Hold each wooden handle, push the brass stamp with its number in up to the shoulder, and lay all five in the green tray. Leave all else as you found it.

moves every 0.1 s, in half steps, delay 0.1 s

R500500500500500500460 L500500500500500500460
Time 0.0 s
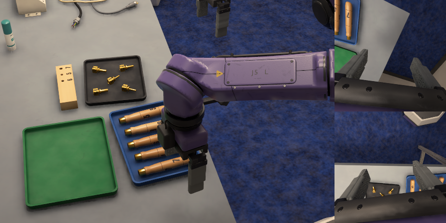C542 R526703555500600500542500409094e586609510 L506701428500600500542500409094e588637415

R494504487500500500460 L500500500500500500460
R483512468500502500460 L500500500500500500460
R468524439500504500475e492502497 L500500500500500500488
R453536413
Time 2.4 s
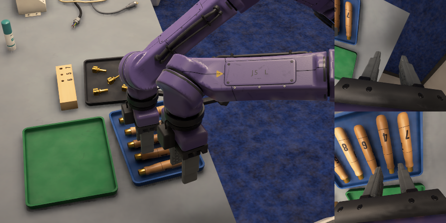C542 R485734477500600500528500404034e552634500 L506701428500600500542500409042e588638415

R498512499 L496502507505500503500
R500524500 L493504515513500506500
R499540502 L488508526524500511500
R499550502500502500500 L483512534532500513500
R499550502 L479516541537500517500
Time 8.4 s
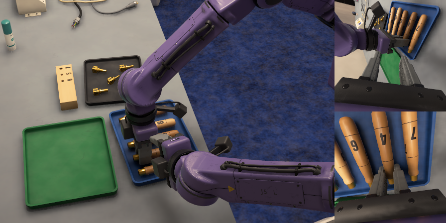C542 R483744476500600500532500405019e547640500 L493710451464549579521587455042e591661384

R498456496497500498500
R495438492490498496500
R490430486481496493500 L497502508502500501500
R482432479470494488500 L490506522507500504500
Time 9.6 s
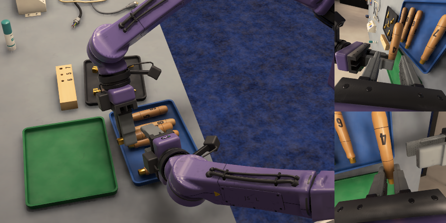C542 R476721467518589459536455418019e538639520 L488714464461535585514594468042e586672390

hold
hold
hold
hold
L497502508
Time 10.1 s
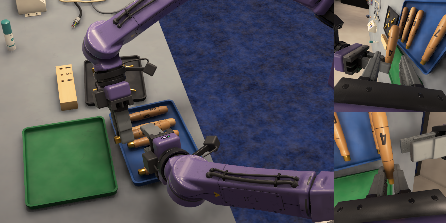C542 R475719466521587454536450421019e536641522 L487714464461534586514594469042e585673390

L494506517
L489510529
L485514535
L481516540
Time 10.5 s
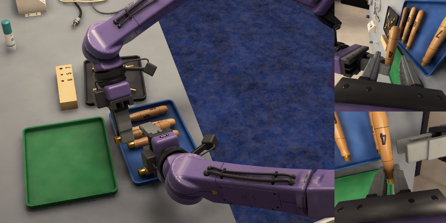C542 R475719466520587454536450421019e536641522 L486715466461534586514594469042e585674392

L482516543
L484514540
L487512532
L492508521
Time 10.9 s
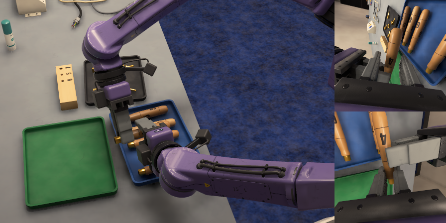C542 R475719466521587454536450421019e536641522 L484718472461534586514594469042e582676398

hold
hold
hold
hold
L500500500500500500460
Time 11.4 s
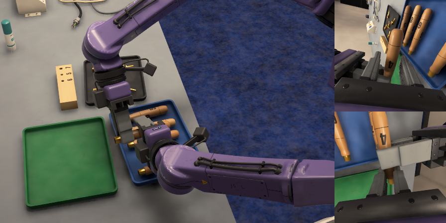C542 R475719466521587454536450421019e536641522 L483718474461534586514594469042e581677401

L500500500500500500460
L500500500500500500475
hold
R502500501500500500515
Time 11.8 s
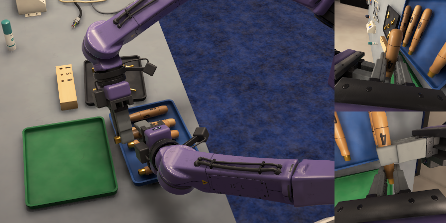C542 R475719466520587454536450421019e536641522 L483719474461534586514594469021e581677401

hold
hold
R500498500
R499494502
R496484507
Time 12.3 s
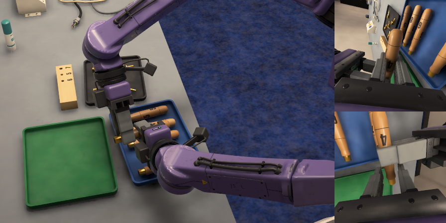C542 R475719466520587454536450421034e536641523 L483718474461534586514594469021e581677401

R493472522502498501500
R486464544504496500500
R480468573510494504492 L508498510497500498500
R474486600515490507500e499492523 L522500526490500496500
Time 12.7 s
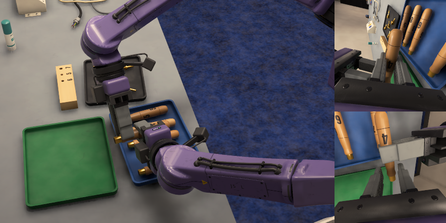C542 R474716469520587455537451421034e536640524 L483718474461534586514594469021e581677401

R471508624520484510500e498496525 L541500550482500491500
R470528640523482512500 L562502573473500487500
R471538650525480513500 L570502583469500485500
R471544653526478514500 L568504579468500487500
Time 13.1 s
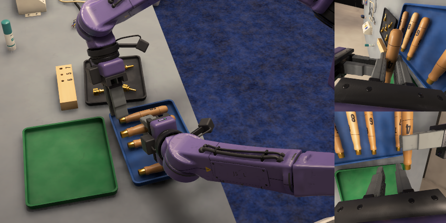C542 R470715485519591464544459420026e536639528 L487718480463541583517591462021e581671401

R470544654525478516500 L552504559476500489500
R470546651525478516500 L532502535
R468546650524478518500
R468546650526478519500
